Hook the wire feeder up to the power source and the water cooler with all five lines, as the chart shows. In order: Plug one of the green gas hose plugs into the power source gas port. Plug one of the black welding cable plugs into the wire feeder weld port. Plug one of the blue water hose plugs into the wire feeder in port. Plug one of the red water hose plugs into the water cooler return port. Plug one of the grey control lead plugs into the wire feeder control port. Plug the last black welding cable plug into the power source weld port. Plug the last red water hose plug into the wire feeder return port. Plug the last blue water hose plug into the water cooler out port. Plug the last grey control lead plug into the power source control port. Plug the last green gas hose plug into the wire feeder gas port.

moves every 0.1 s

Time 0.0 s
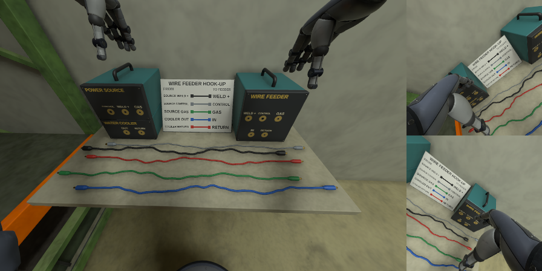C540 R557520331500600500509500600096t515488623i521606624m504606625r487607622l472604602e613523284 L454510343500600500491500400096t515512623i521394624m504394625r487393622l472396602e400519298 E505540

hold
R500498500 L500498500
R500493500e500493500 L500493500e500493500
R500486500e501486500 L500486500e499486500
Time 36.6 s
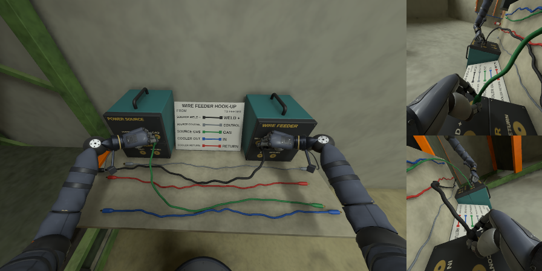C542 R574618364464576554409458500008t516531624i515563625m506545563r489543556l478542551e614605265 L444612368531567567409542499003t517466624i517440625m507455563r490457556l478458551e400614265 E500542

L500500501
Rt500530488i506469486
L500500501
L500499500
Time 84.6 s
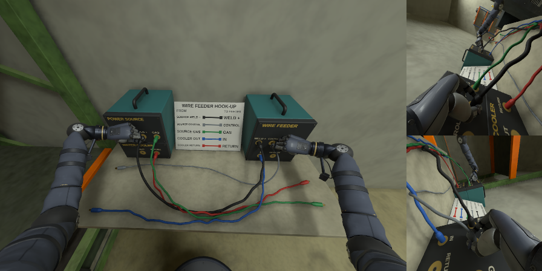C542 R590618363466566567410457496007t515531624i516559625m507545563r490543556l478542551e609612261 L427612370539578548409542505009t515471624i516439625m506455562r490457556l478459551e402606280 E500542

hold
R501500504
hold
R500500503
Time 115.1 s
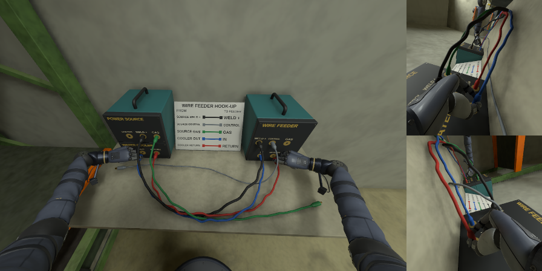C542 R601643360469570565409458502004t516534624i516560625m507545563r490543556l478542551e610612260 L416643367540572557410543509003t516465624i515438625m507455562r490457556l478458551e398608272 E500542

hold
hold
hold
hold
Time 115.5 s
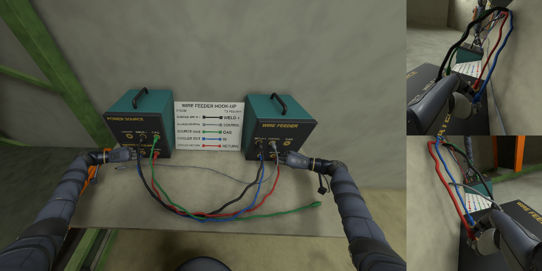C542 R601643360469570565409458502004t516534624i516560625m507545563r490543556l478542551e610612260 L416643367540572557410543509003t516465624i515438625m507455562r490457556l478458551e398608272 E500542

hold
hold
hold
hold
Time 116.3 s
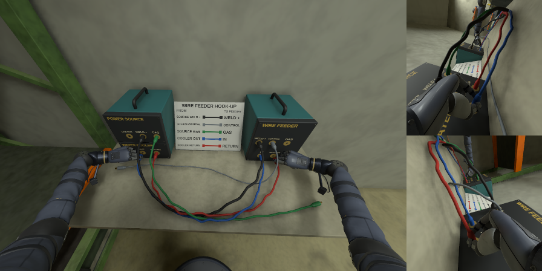C542 R601643360469570565409458502004t516534624i516560625m507545563r490543556l478542551e610612260 L416643367540572557410543509003t515465624i515438625m507455562r490457556l478458551e398608272 E500542

hold
hold
hold
hold
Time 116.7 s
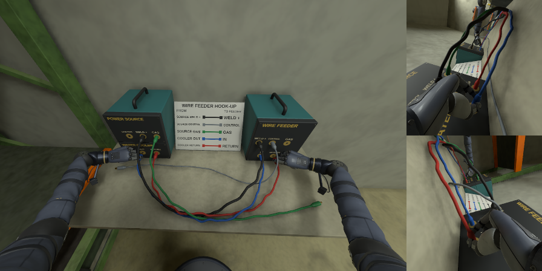C542 R601643360469570565409458502004t516534624i516560625m507545563r490543556l478542551e610612260 L416643367540572557410543509003t515465624i515438625m507455562r490457556l478458551e398608272 E500542

hold
hold
Rt502528488
hold
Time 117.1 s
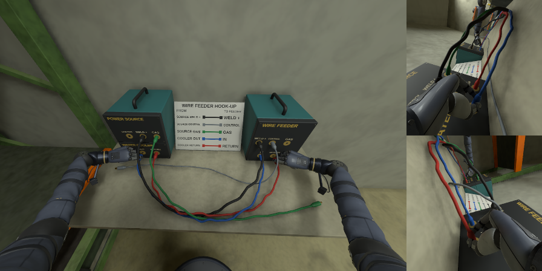C542 R601643360469570565409458502004t516534624i516560625m507545563r490543556l478542551e610612260 L416643367540572557410543509003t515465624i515438625m507455562r490457556l478458551e398608272 E500542

hold
hold
hold
hold
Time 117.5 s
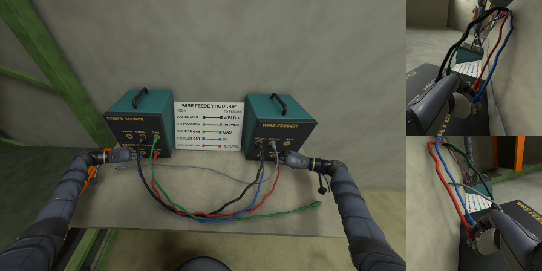C542 R601643360469570565409458502004t516534624i516560625m507545563r490543556l478542551e610612260 L416643367540572557410543509003t515465624i515439625m507455562r490457556l478458551e398608272 E500542

hold
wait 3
L500500500
hold
hold
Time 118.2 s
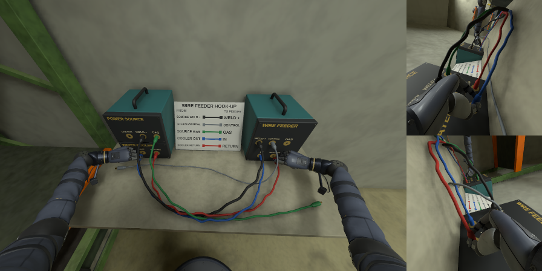C542 R601643360469570565409458502004t516534624i516560625m507545563r490543556l478542551e610612260 L416643367540572557410543509003t515465624i515438625m507455562r490457556l478458551e398608272 E500542

R499500500499498500500 L500500501500501500500
R499500501 L500500502500502500500t503473488
R500500504499498500500 L500500504500502500500
R500500506 L500500507
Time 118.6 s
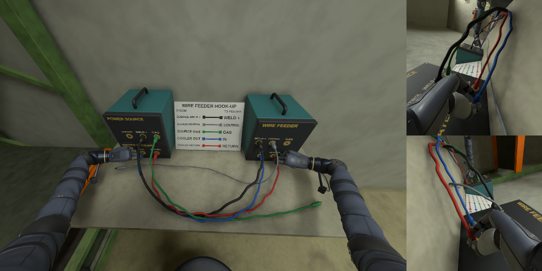C542 R600643361467571563409458500004t516534624i516560625m507545563r490543556l478542551e610611262 L416643368541572556410543511003t515465624i515439625m507455562r490457556l478458551e398607274 E500542

R500499506 L500500507
R500500504 L500500505
R501500503
hold
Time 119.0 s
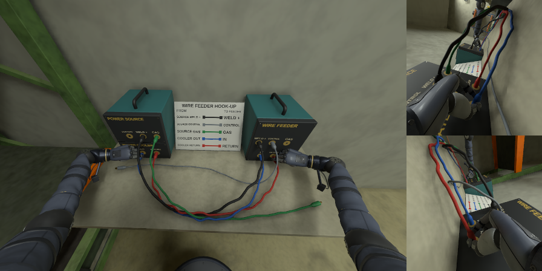C542 R600643363467571563409458500004t516534624i516560625m507545563r490543556l478542551e609610265 L416643370541572556410543511003t516465624i516439625m507455562r490457556l478458551e399606278 E500542

R500500502
hold
hold
R501501505501498500500t501529488i506470485 L499500506502502500500
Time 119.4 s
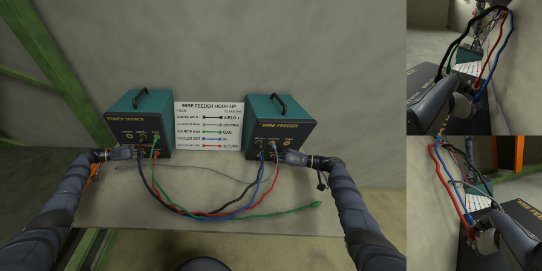C542 R600643363467571563409458500004t516534624i516560625m507545563r490543556l478542551e609610265 L416643370541572556410543511003t516465624i516439625m507455562r490457556l478458551e399606277 E500542

R502501509502496500500 L498501509503503500500t502472488i506531485
R502502511502496500500 L498501511503503500500
R501502512502496499500 L499502512503503501500
R501501513502497499500 L499502514503502501500
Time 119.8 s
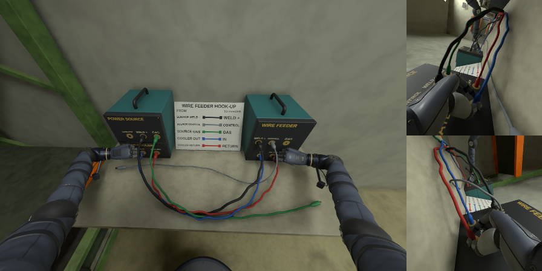C541 R601643366463569562410458493004t517534624i516560625m507545563r490543556l478542551e608607273 L416643373544569557411542518003t518464624i516438625m507455562r490457556l478458551e401602285 E500542

R502501515 L499502515502501500500
R501502515 L499502515t501470486i505529486
R501502514t501529487 L499503513500500501500
hold
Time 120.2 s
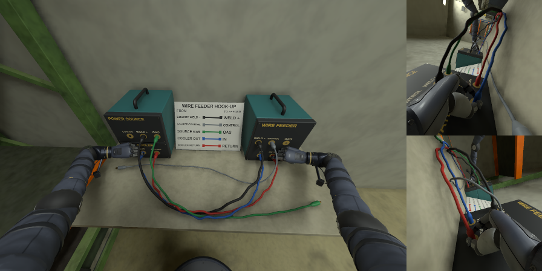C541 R601643368462569562410458491003t519535624i516561625m507545563r490543556l478542551e608605277 L416643376546568557412542521001t521462623i516436625m507455562r490457556l478458551e403598291 E500542

hold
hold
hold
R500502507500503500500 L501503506499496500500
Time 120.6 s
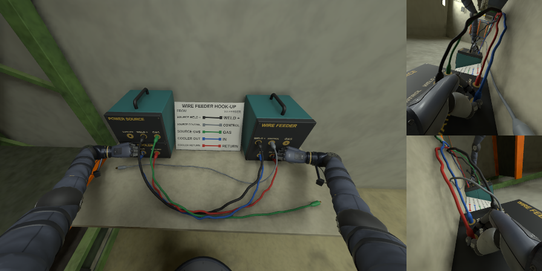C541 R601643368462569562410458491003t520536624i516561625m507545563r490543556l478542551e608604277 L416643376546569557411541521001t521461623i516435625m507455562r490457556l478458551e403597292 E500542

R499501502499505500500 L501502501499494500500
R499501499498505500500 L501501499498495499500
R499500497498504501500 L501501497498496499500
hold
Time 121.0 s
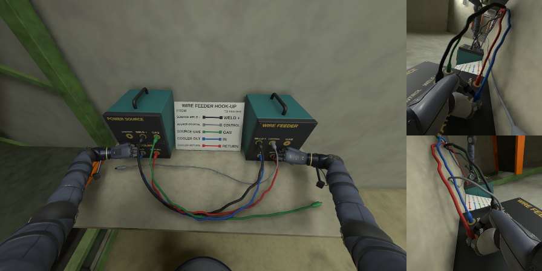C542 R601643365466570563409458497003t518535624i515561625m507545563r490543556l478542551e609608269 L416643373542570558411542514001t519462623i516436625m507455562r490457556l478458551e401603281 E500542

Rt502529486
L500500499
hold
Rt502523490i504476490 Lt501479491i504525491
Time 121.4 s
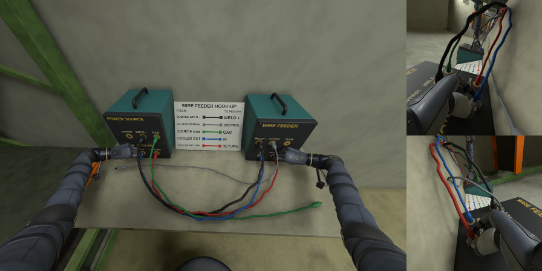C542 R601643365466570563410457498003t518535624i515561625m507545563r490543556l478542551e609608268 L416643373542570558411543514001t519462623i515436625m507455562r490457556l478458551e400604280 E500542

R500500498t500508498i501492498 Lt500493498i501509498
Rt500499500i499501500 Lt500501500i500499500
Rt500498500i496502499 Lt500502500i500498500
Rt501497500i499503500 Lt500503500i500497500
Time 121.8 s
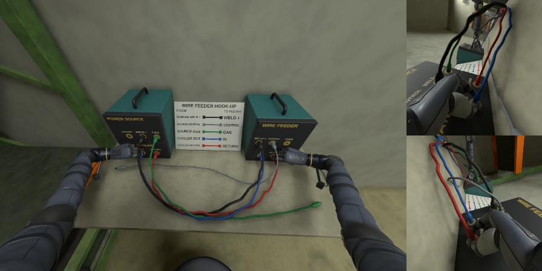C542 R601643365466570563410457498006t517533624i517563626m507545563r490543556l478542551e609608268 L416643373542570558411543514004t518464624i515434626m507455562r490457556l478458551e400604280 E500542

Rt501496500i499503500 Lt501503500i501496500
Rt499491500i499507500m500499505r500499504l500498504 Lt499512500i501492499m500501505r500502503l500502504
Rt498492500m499499506l500499503 Lt498511501i500495500m500502507r500501503l500501503
Rt498495500m499500506r500498507l501498506 L500500500t497509500i499499500m500501508r500502506l501502506
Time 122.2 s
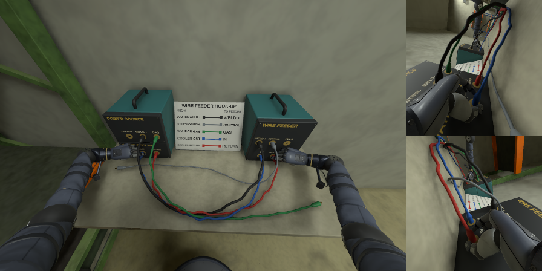C542 R601643365466570563410457498017t517525624i515569626m507544567r490542559l478541553e609608268 L416643373542570558411543514017t518473624i516427625m507456567r490458558l478460553e400604280 E500542

Rm500500506r500499503l500500503 Lm500500506r500501503l501500503
Rm500500502r500500502l500500503 Li500502500m500500505r500500502l500500503
R501498498m500500502r500500502l500500502 L499498498t499501500m500500502r500500502l500500502
R502496495m500500502 L498496495m500500502
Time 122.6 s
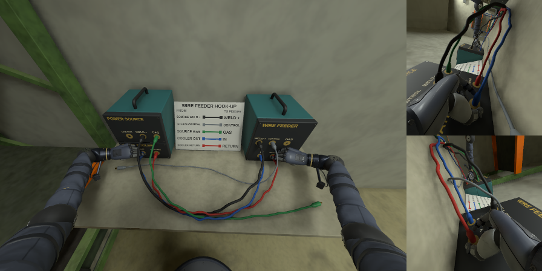C542 R601642364466570563410457498019t516523624i515571626m506544571r490541562l478540557e609608268 L416643372542570558411543514020t516477624i515428625m507457573r490459562l478460557e400604280 E500542

R503493491r500500502 L495493491500499500500r500500502
R505491487500501500500m500500502r500500502l501500501 L493490488500498501500r500500502l501500501
R507491484499504499500 L492491486499495502500e486505474
R509492482499507498500l500499501 L492492487499492502500
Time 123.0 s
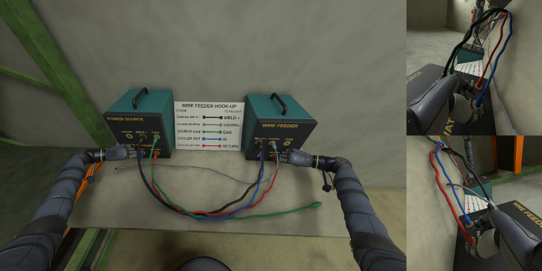C542 R603639359468571563409458501019t516523624i515571626m506544574r490541565l479540559e612610260 L413640368538571559409541509020t515478624i515428625m507457574r490459565l479460559e396607271 E500542

R509495481499510497500m500500501l500499501e511504464 L492495489499489503500r500501501l500501501
R510498481498512496500 L492498491498486504500
R510499482498513495500r500500501 L493500493498484505500
R511500482498515495500 L493500494498483505500
